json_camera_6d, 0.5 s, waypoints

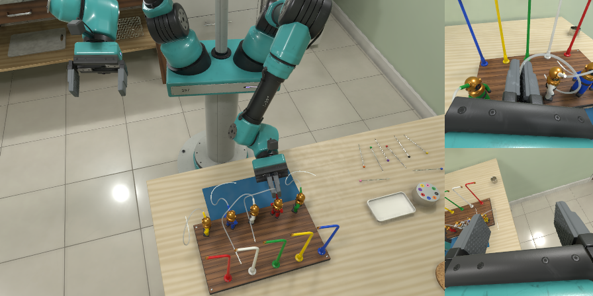R -281 -134 750, 5 98 -20, -100 3 -9, 94. L 150 122 934, 13 83 -55, -97 22 9, 4. Camera 935, 1 -61 -79
{"right": {"position": [-0.281, -0.134, 0.750], "rotation": [0.085, -0.205, -0.975, -0.995, 0.033, -0.094], "gripper": 0.094}, "left": {"position": [0.150, 0.122, 0.934], "rotation": [-0.193, -0.521, -0.831, -0.972, 0.217, 0.090], "gripper": 0.004}}

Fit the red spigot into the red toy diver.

{"right": {"position": [-0.281, -0.133, 0.750], "rotation": [0.085, -0.205, -0.975, -0.995, 0.033, -0.094], "gripper": 0.094}, "left": {"position": [0.151, 0.122, 0.934], "rotation": [-0.192, -0.527, -0.828, -0.973, 0.214, 0.089], "gripper": 0.017}}
